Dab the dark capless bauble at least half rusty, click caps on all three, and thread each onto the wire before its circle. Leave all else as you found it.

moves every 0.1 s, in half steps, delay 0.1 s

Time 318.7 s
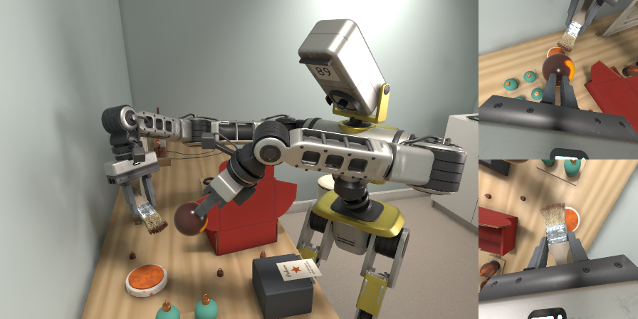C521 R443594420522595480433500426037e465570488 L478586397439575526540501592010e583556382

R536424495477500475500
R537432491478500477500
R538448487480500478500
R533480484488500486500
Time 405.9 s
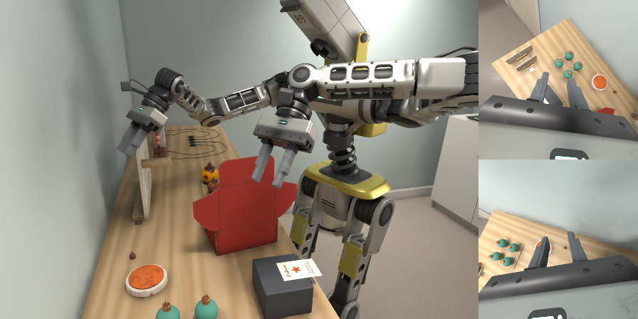C521 R425572442450573454433500574035e472566528 L511567388461577449420500560035e599520391

R501596498
R501600496
R501600496
R501600498500498500500
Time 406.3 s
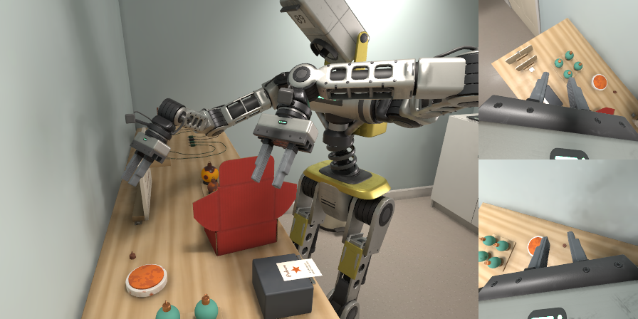C521 R425593442450573454433500574035e475576531 L511567388461577449420500560035e599520391

R501598498
R501598498
R501598498
R501594498
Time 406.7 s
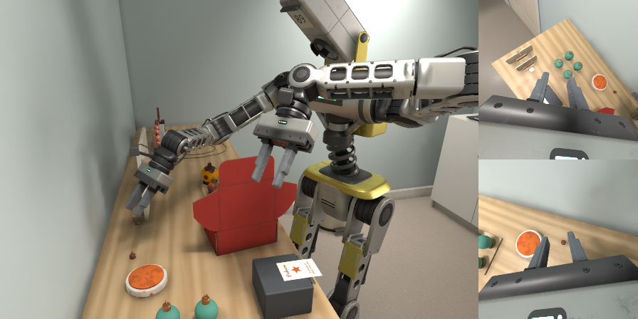C521 R425615441450574454432500574035e479584533 L511567388461577449420500560035e599520391

R501584498500500502500
R501562498
R500540498
R500520500
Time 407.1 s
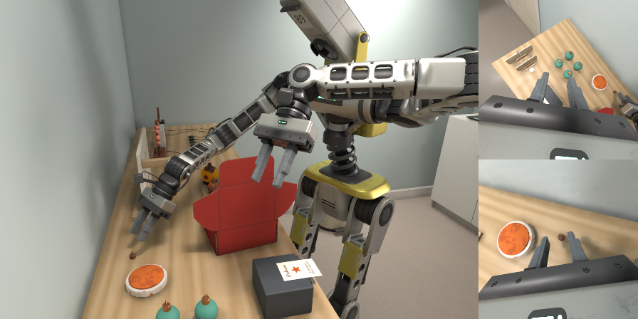C521 R426633440450573454432500574035e483590531 L511567388461577449420500560035e599520391

hold
R500500500
hold
R500502498
R493510496
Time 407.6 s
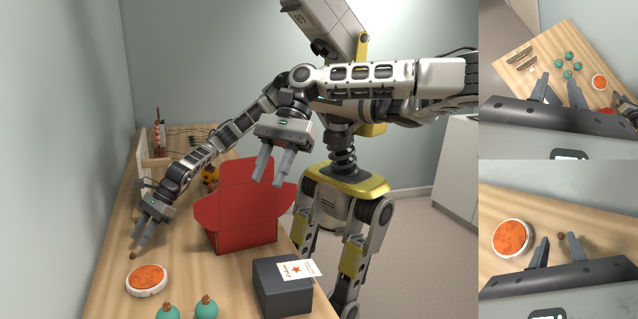C521 R426635440450573454432500574035e484590531 L511567388461577449420500560035e599520391

R487520491
R485532487
R485536487
R487532491
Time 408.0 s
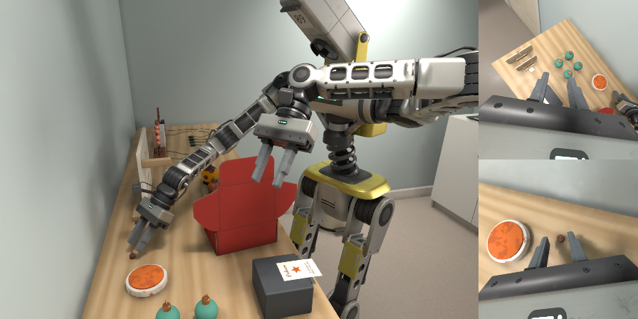C521 R423640438450573454432500574035e485590527 L511567388461577449420500560035e599520391

R492524494
R497514497
hold
hold
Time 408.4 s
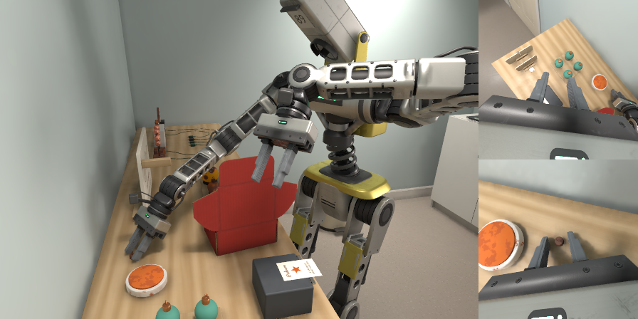C521 R422645437450573454432500574035e486589522 L511567388461577449420500560035e599520391

R499500502500500500465
R499500502
hold
hold
